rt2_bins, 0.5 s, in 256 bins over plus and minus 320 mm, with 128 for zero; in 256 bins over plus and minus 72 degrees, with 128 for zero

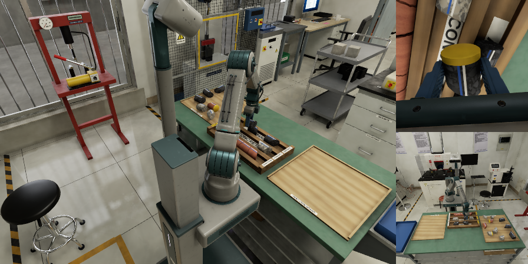R 499 265 112, 0 0 -100, 92 40 -1, 49. Base. Camera -386 -466 886, 46 65 -60, 81 -59 -1

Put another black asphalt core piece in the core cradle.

0 142 171 128 127 128 93 167 128 128 128
